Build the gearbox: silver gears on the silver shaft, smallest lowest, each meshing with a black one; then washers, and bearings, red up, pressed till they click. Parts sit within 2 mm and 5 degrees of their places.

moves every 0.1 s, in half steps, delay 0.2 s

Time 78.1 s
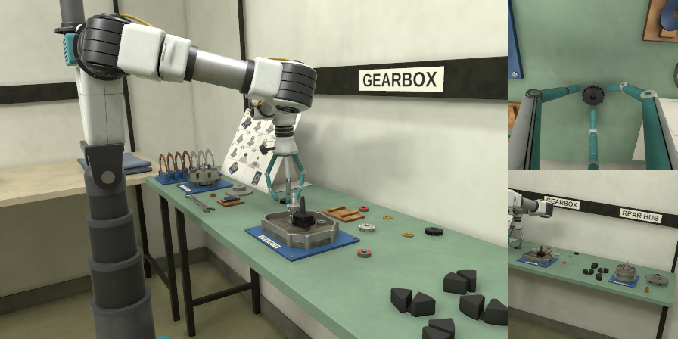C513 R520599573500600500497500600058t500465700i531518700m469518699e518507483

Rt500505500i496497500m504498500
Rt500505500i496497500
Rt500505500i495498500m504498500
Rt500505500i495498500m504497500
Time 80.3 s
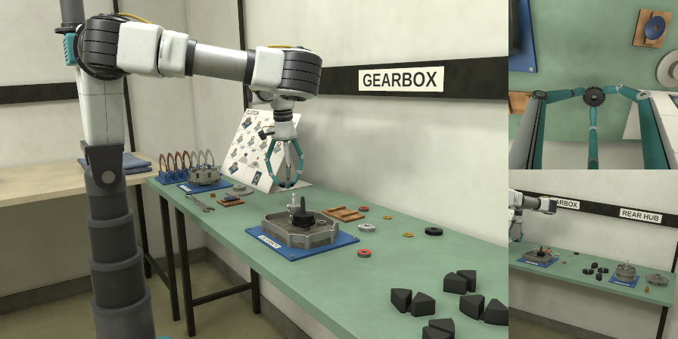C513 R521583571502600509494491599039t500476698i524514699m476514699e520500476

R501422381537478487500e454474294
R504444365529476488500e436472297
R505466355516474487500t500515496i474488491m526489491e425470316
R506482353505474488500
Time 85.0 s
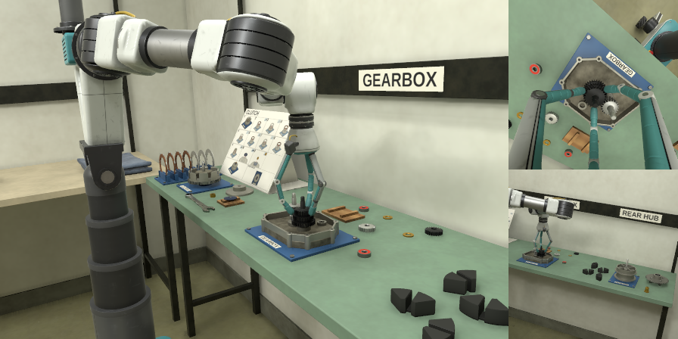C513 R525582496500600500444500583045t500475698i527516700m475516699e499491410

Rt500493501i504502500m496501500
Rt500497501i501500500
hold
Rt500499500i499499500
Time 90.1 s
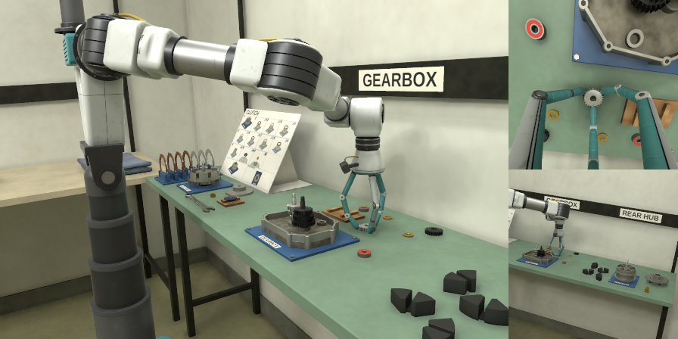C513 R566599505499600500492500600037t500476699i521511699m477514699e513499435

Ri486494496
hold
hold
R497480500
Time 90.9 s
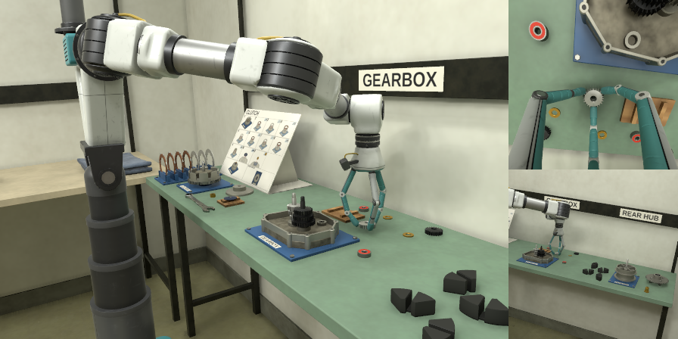C513 R566596505500600500492500600037t500477698i521512699m477514699e513498435

R461376496511520468500e460458417
R440382497515524463500e450468411
R420396498517528464500e444478411
R395418500514532478500
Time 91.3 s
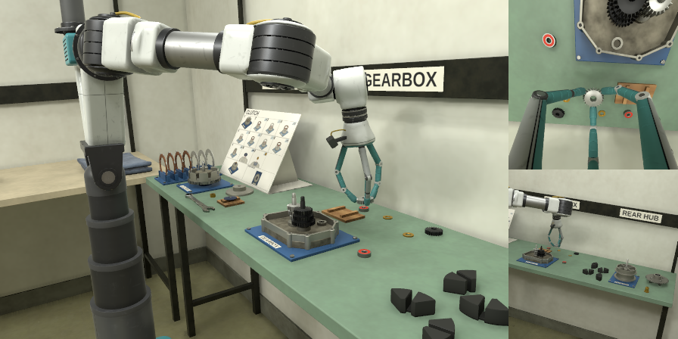C513 R564578505514599504500496600037t500477698i521512699m476514699e509491425

R377438503511534493500
R371462504504534514500
R374480504500532528500
R377494503495528540500m517491495
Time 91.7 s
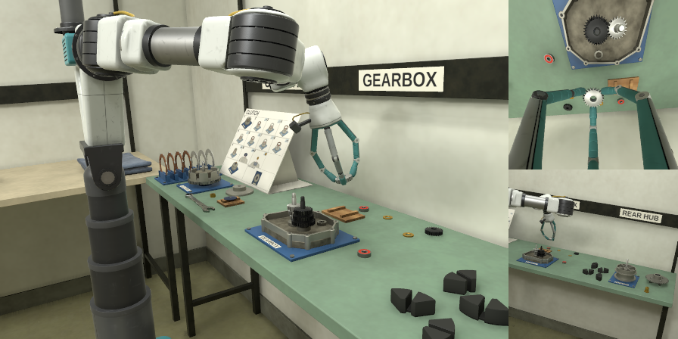C513 R548565505528596508517487598037t500477698i521512699m476514699e501488413

R381504504492526543500
R401520503493520536500
R425532502494514526500e507506511
R455530501496508515500e503504505
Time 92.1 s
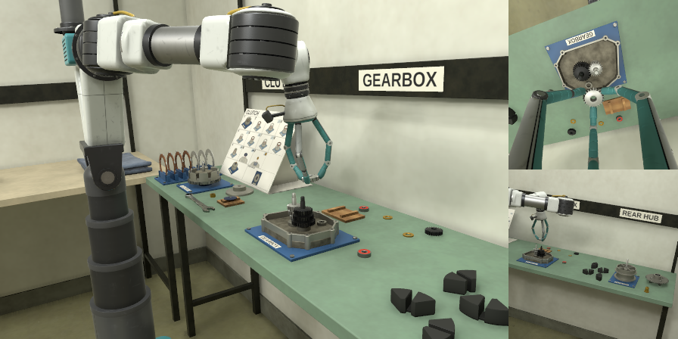C513 R528565505509600503534494594037t500477698i521512699m477514699e501488413

hold
Rt499508498
hold
R497498500
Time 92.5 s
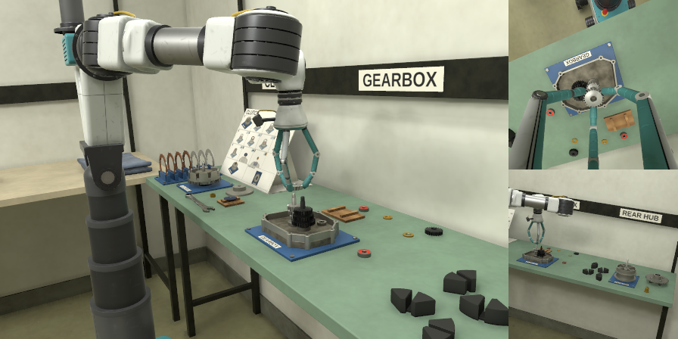C513 R520569505500600500539500592037t500477698i521512699m477514699e503488415

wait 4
R497498500
hold
Rt499508498i486496496m518491494
hold
hold
R496502502
R496510502499500502500
R496526502
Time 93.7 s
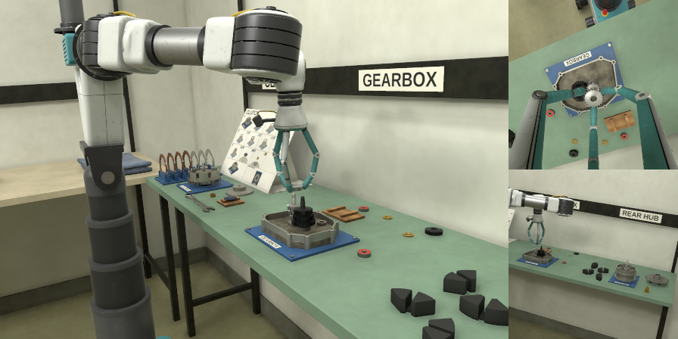C513 R520570505500600500539500592037t500477698i521513699m477514699e503488415

R496538502
R496546502
R496542502
R497528500
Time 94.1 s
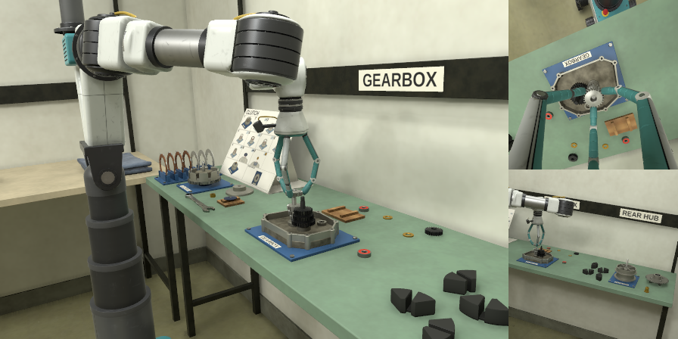C513 R520574505499600500539501592037t500477698i521513699m477514699e503490416

hold
R497502500501500498500
hold
hold
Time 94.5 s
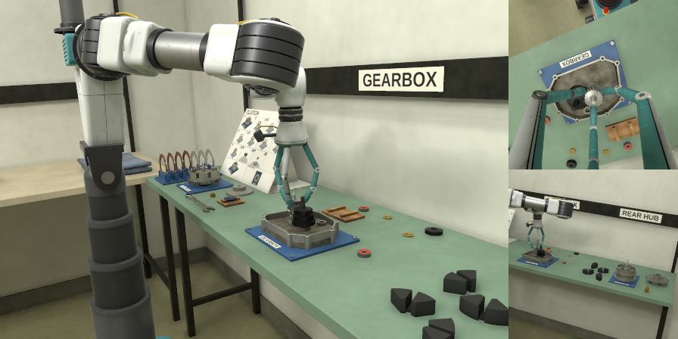C513 R520579505499600500539501592037t500477698i521513699m477514699e503492416

hold
R497500503t500504499i493498498m509495497
Rt500499500i500500501m500500501
Ri501500500m499500500
Rt500499500i501501500m499501500
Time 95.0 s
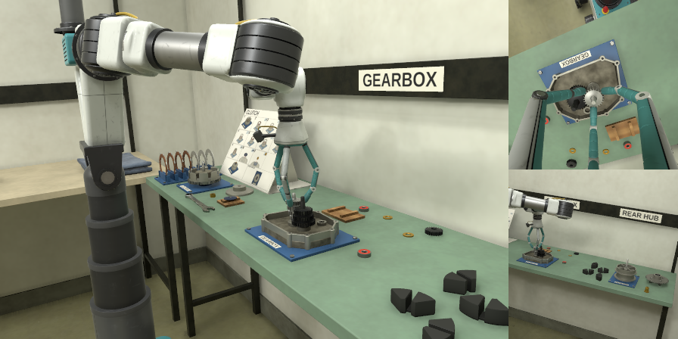C513 R519579505500600500539500592037t500477698i521513699m477514699e503492416

R497498500t500498500i502501499m499501499
Rt500497500i502502500m498501500
Rt500494500i505503500m496502500
Rm497501500
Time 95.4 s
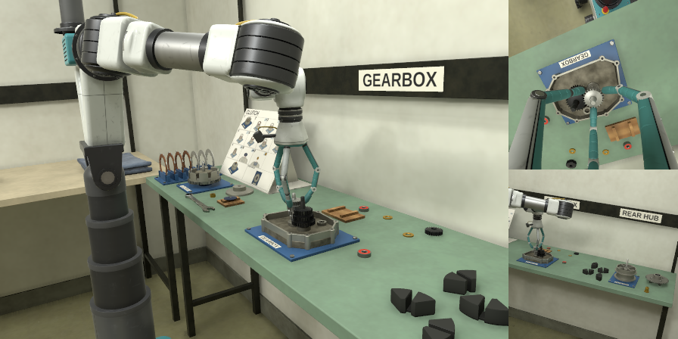C513 R519579505500600500539500592042t500474699i523514699m475516699e503492416

Rt500496501
hold
Ri501500500
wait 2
R499466502
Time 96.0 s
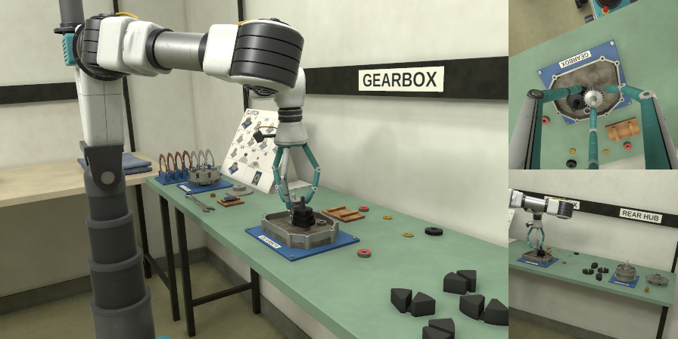C513 R519579505500600500539500592053t500467699i528516699m471517699e503492416

R504438501t500499500
R532418496501506493500
R567424489500512487500
R604446483503518481500e492476485
R623470478504522477500
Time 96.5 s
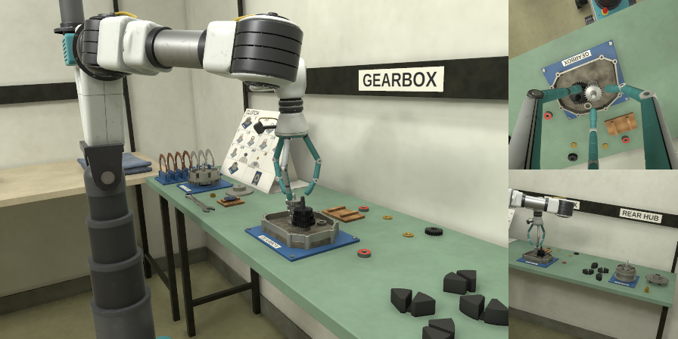C513 R521572505500600500540499592053t500467699i528516699m471517699e503490415

R633486479506526471500
R634496477507528470500
R634498477510530467500
R636500476511530468500
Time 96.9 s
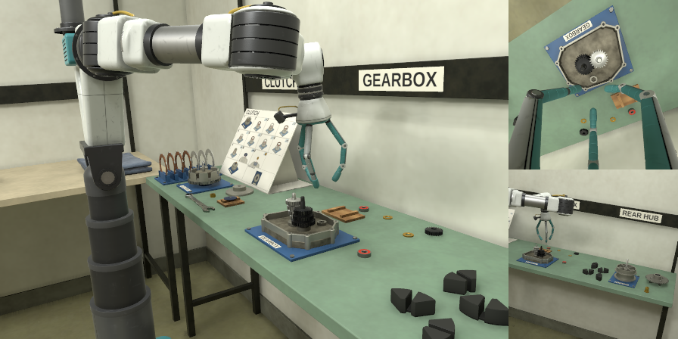C513 R540566502512599502549493587053t500466699i528516699m471517699e502487414

R636504476511530468500
R636510476513530469500
R634522477513530472500e505516510
R630534479515528476500e510516516
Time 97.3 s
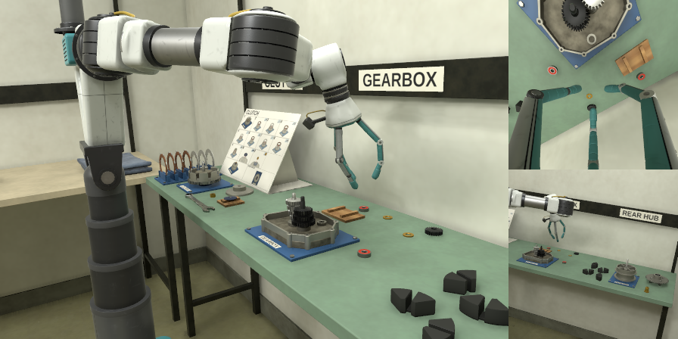C513 R564566498529596504561479576053t500466699i528516699m471517699e501489414

R622554480514526483500
R609572482512522489500
R580586486510518495500
R549588492507514498500
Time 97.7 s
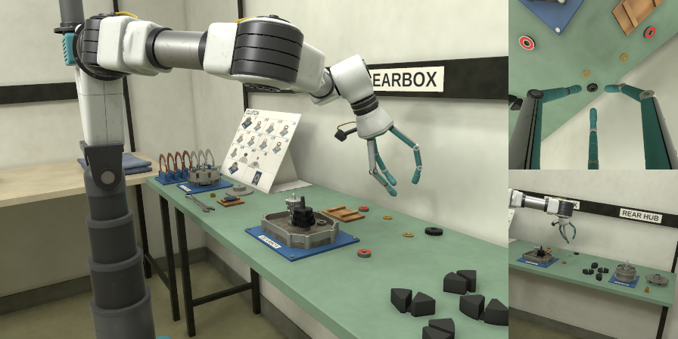C513 R586571494542591505569465564053t500466699i528516699m471517699e503492417

R521562497
R506532500
hold
hold
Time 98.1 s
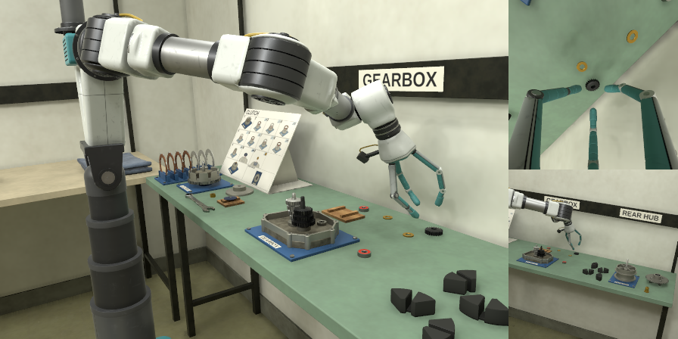C513 R598585492544590505574461556053t500466699i528516699m471517699e506498422

hold
R513508503498500514500
R529516503495500530500
R540522508494500545500
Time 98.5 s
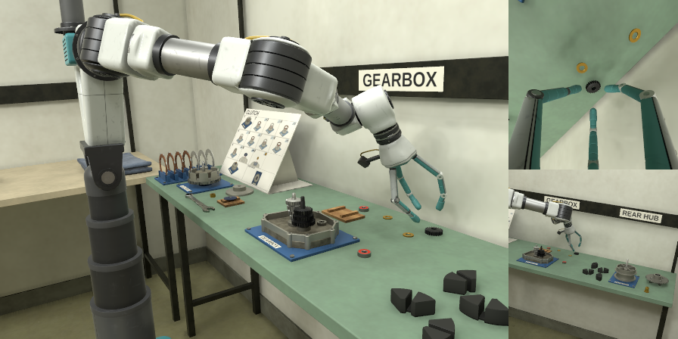C513 R598586492544590505574461555053t500466699i528516699m471517699e506498422

R539524509494500550500
R531524510496500549500
R525524508495500543500
R516528506496500536500
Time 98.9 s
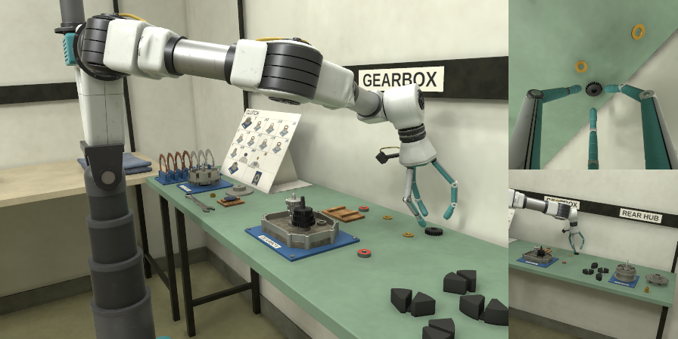C513 R603591492522598502581481556053t500466699i528516699m471517699e513498435

R507536504
R500536503498500512500
R496526499
hold
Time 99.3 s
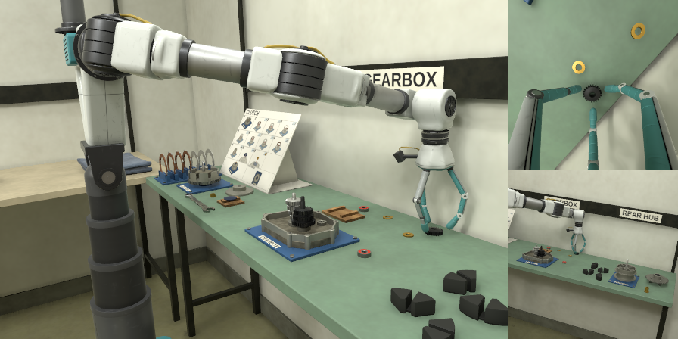C513 R605597494503600501583497556053t500466699i528516699m471517699e519501458

hold
Rt500504500i497498500m503498500
Rt500505500i496498500m504498500
Rt500505500
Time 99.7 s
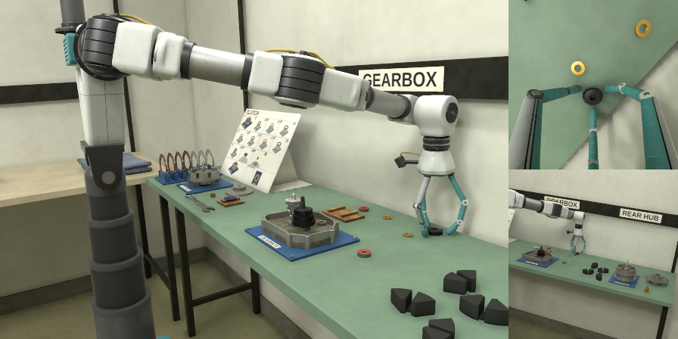C513 R605599493501600501583498556053t500467699i528516699m471517699e519503462

Rt500505500i496498500m504498500
Rt500505500i496498500m503498500
Rt500505500m503498500
Rt500501500i496498500m503498500
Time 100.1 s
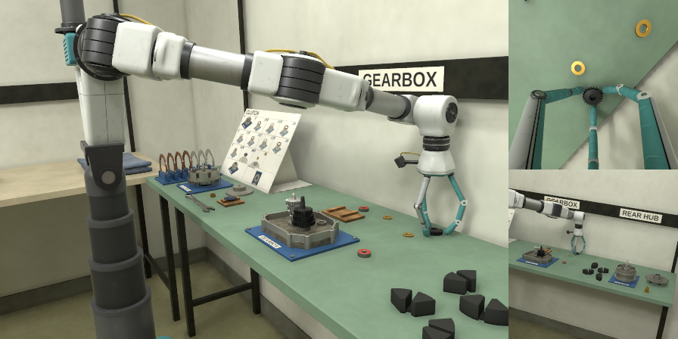C513 R605599493502600500583498556040t500474700i523513699m477514699e519503462

Rt500503499i497498499
Rt500510497i488492496m512493496
Rt500518495i480487493m521488493
Rt500520493i477486491m524486491
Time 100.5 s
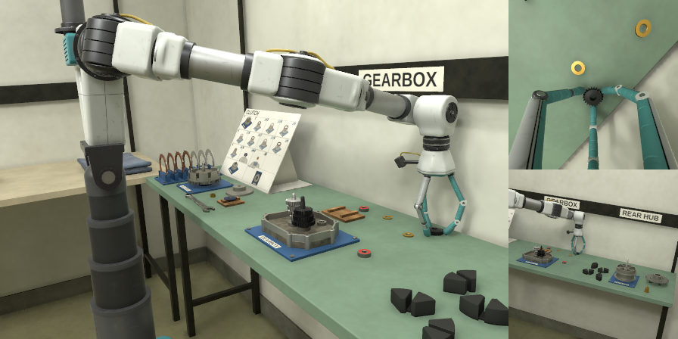C513 R605599493502600500583498556038t500475699i521513699m477513699e519503462

Ri479488492m522484491
Rt500519494
Rt500518495
Rm521483491
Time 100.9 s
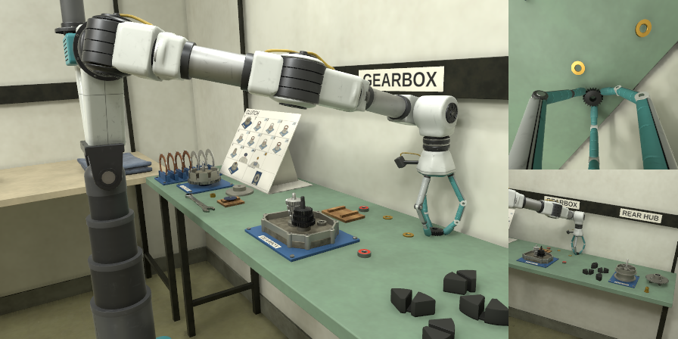C513 R605600493502600500583498556034t500477698i519512698m479514699e519503462

hold
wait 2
R494494500
R494492500t500518495m521482492
hold
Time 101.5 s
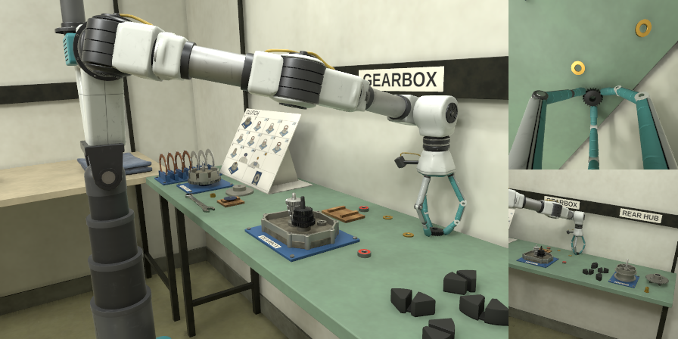C513 R605600493502600500583498556034t500477698i519512698m479514699e519503462

R494492500
hold
hold
hold
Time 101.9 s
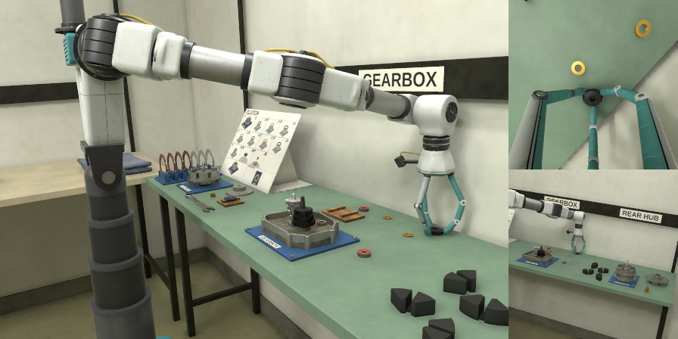C513 R605599493502600500583498556034t500476698i518512698m478513699e519503462

R494480500
R493460499501502498500i482488493m522483491
R492430501502504494500e500466453
R486408498503506487500e496452418
R474390499504510477500
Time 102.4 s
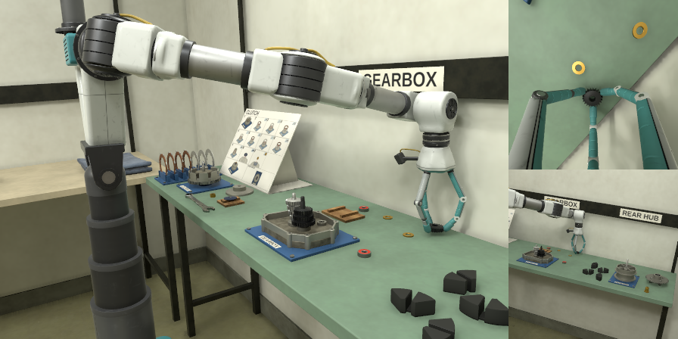C513 R605596493502600501583498556034t500476698i518512698m478513699e519502461

R460386501506514471500
R439390501510518464500
R422398502512520461500
R397416505514522462500
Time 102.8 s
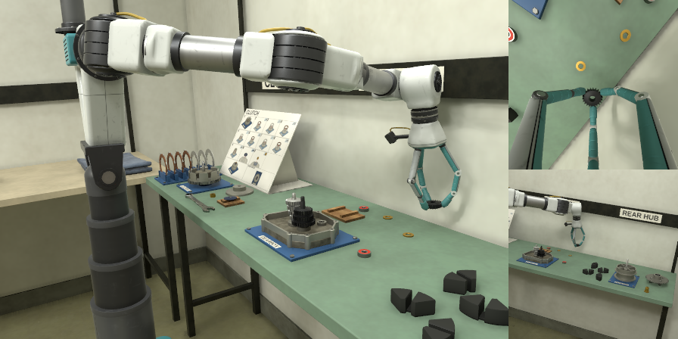C513 R602577493518598503585483550034t500476698i518512698m478513699e514492437

R379432508514524465500i482487494m522482491
R362454512516524474500
R355470511514526486500
R352482511514528496500e452492439
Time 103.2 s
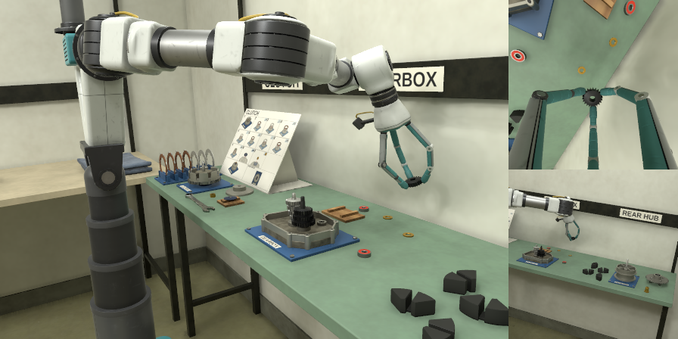C513 R588566493537593505585464538034t500476699i518512698m478513699e506490420

R353492510512528505500
R357496508510528516500
R362496509507526526500
R370496508503526537500
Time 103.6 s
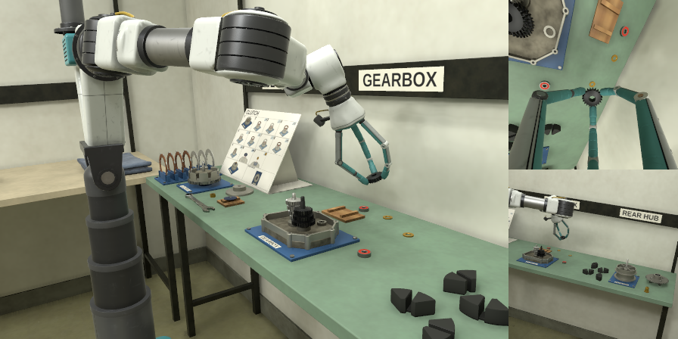C513 R565563495541591506588459522034t500476699i518511699m478512699e498489409

R376496511498524543500
R377498509497522544500
R379504508495518543500t499518495i484487493m522482490
R395518506496514536500e506492508
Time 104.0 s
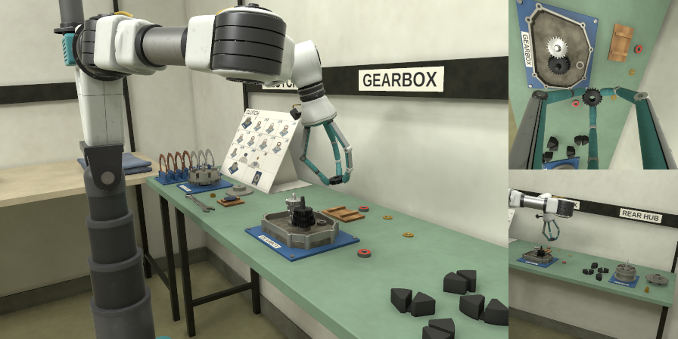C513 R543564496523597503597476508034t500476699i518511699m478512699e496488407

R422530505495512527500e506502508
R454530505e503502503
R476520503498504509500
hold
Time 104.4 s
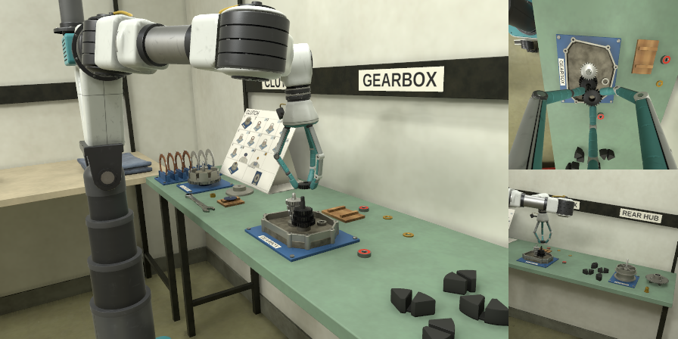C513 R526567497505600500600495500034t500475699i518510698m478512699e498487409

hold
hold
Rt499519495i484489494
hold
hold
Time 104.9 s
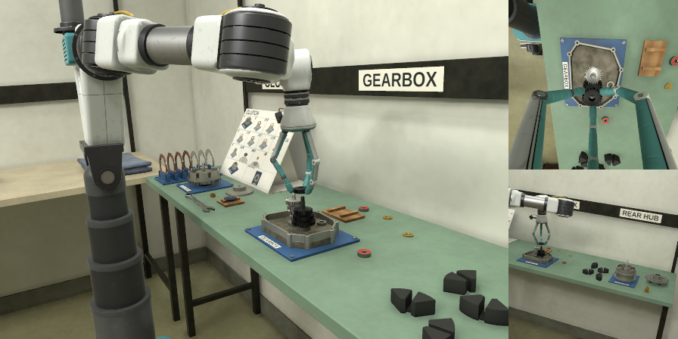C513 R524569497502600499600498499034t500475699i518510699m478512699e498488410

R500498500
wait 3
R499504502500502500500
R499510502502504501500t499519494i485489494
R499520502
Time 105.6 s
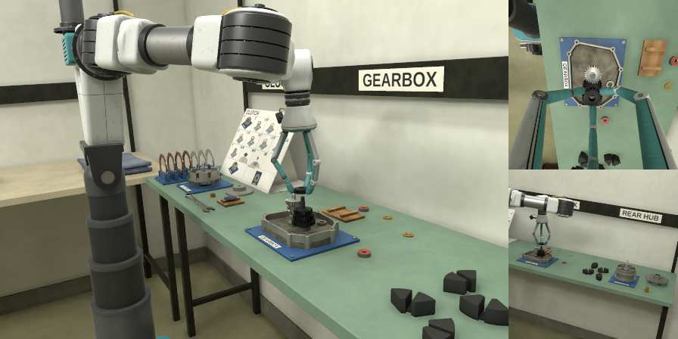C513 R525569497502600499600498499034t500475699i518510699m478512699e498488410

R499526502
R497528500
R496526502
R497518500498506499500
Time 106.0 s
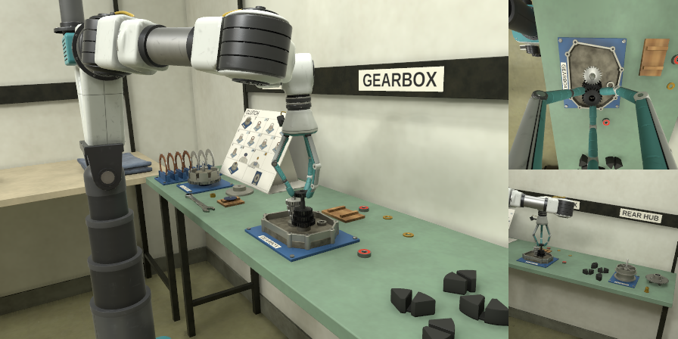C513 R525572497501600500600499497034t500475699i518510699m478512698e498489410

R499510502498512499500t499519495i486489495m521481491
R499504502500518500500
R497502503500520500500
R496500502500520500500
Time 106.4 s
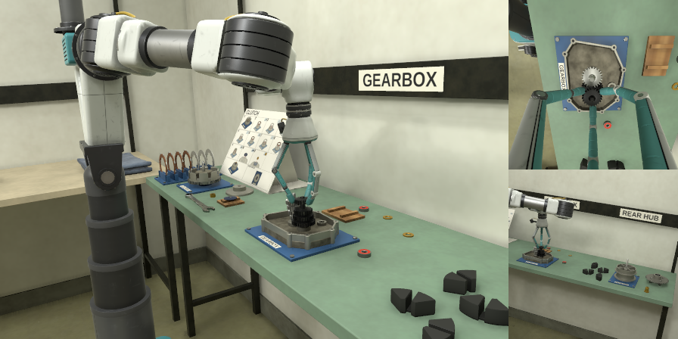C513 R525576497502600500600498495034t500475699i519510699m478512698e499491410

R496502502500518500500
R496504502500508500500t499519494i487490495
R496506502500496500500
R496508502500488500500
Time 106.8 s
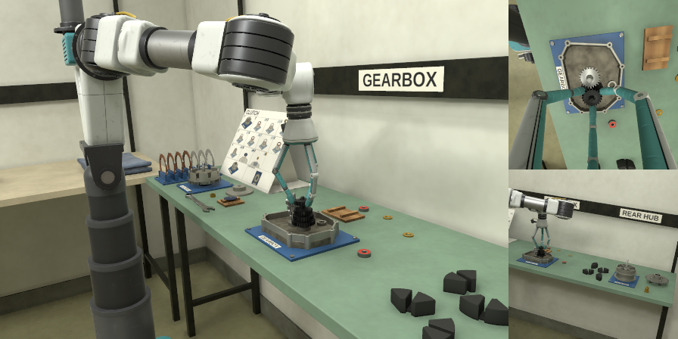C513 R525577497502600499599498484034t500475699i519510699m478512699e499491410

R496508502500488500500
R496506502
R496502502501496498500
hold
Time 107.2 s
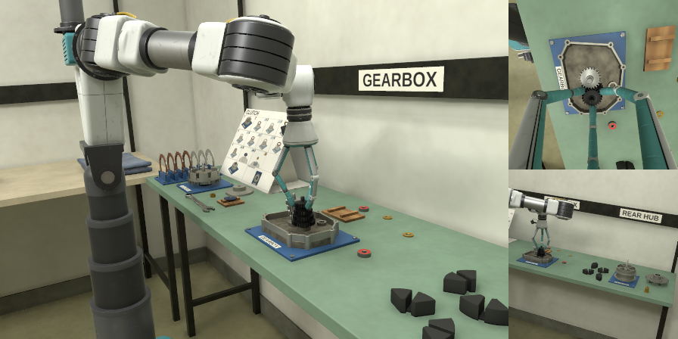C513 R525578497501600499599499487034t500475699i519510699m478512699e499492411

hold
hold
Rt499514496i490492496m516485493
Rt500505499i497497499m506495498
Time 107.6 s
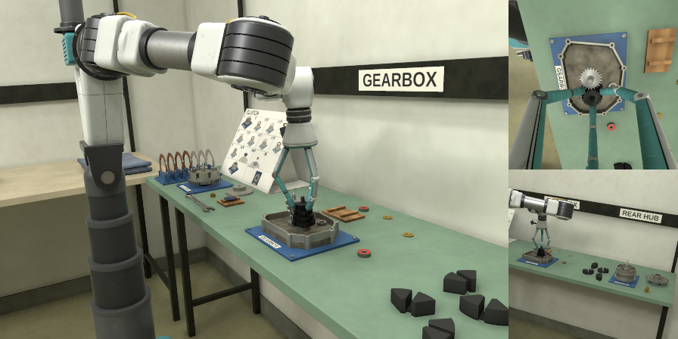C513 R525579497502600500599498489034t500475699i518511699m478512699e498492410

Rt500499500i501500500m499500500
Rt500499500i501500500m499500500
Rt500498500i502501500m499500500
Rt500498500i502501500m499500500
Rt500495500i506503500m496502500
Ri506504500m495503500
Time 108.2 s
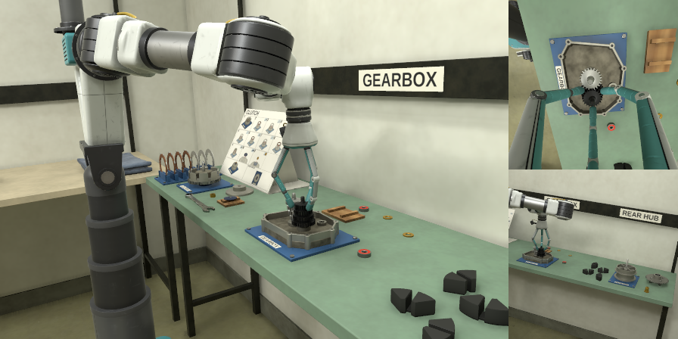C513 R525579497502600500599498489040t500473699i521512699m476513699e498492410

hold
Ri503502500m499501500
hold
Ri501500501
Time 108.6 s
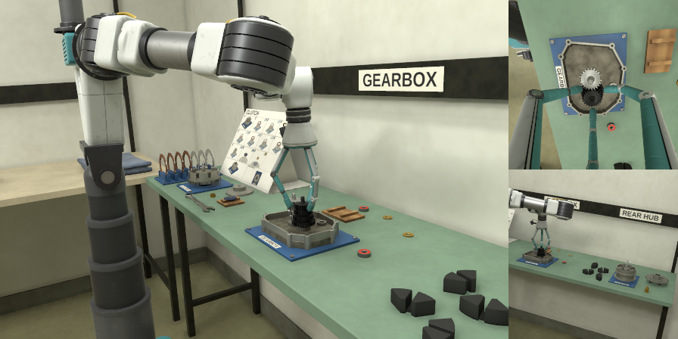C513 R525579497502600500599498489052t500468699i527516699m471516699e498492410

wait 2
R499470502
R503442503
R527422515501494493500
R554424529503490487500t500502501i497498500m502500501
R585446545504484480500t500504501i495497500m504498501e523486525
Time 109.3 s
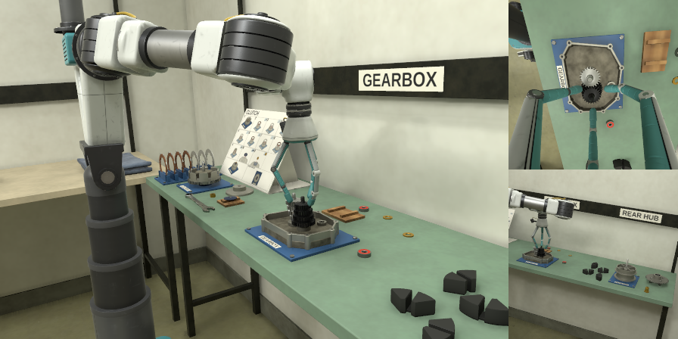C513 R525574497502600500599498489052t500468699i528516700m471516699e498491410

R603468555506480474500t500504500
R613486559507478470500t500505500i496498500m505497500
R614496560507476467500t500504499i496498499m504498499
R614504557506474465500t500510498i489494497m511494497
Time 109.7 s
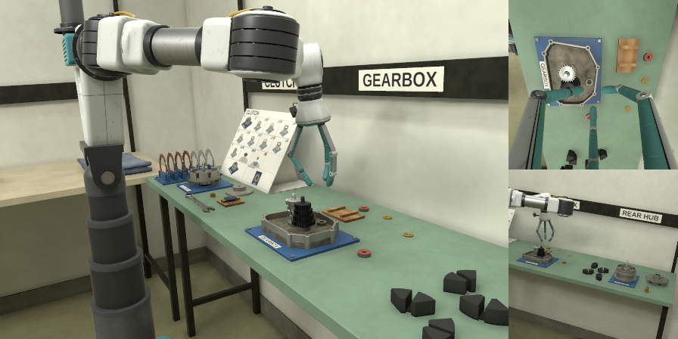C513 R540566504513599503599487497043t500472700i523513700m475514700e502488414

R614510557504474464500t500501500i499500500m501499500
R613522559503474466500i502501501e522522539
R610536556501474467500e522526545
R597562550499476476500e521530546
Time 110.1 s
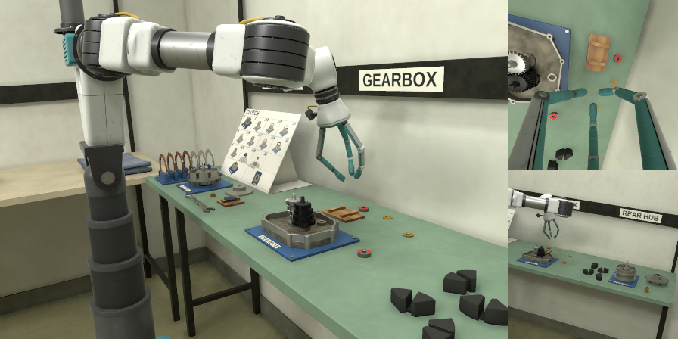C513 R560567514530595509595469510029t500478699i517510699m481511699e506491421

R582582543497480482500t500499500
R556592529496484489500
R533588517495488493500
R513562506
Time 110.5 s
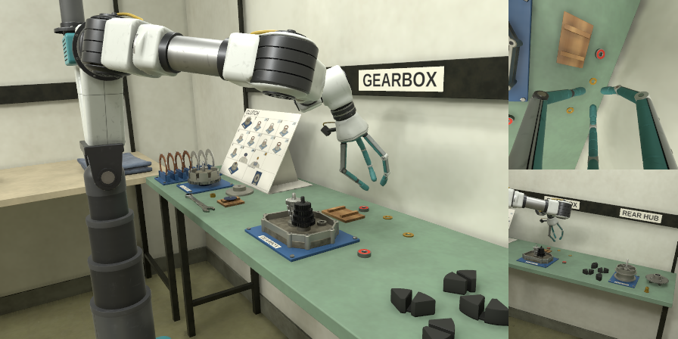C513 R577577522540591513588458523036t500475699i521512700m478512700e510496429

hold
hold
hold
hold
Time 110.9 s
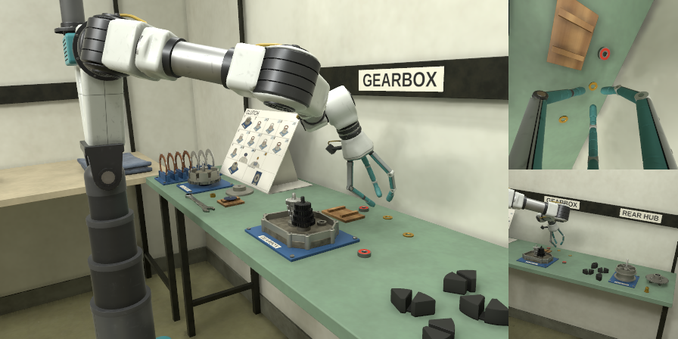C513 R580587523541590513586457527036t500475699i521512700m478512700e511501433

R513508506496500515500
R528516510491500529500
R540522518486500541500
R537524518484500547500
R531528516484500550500
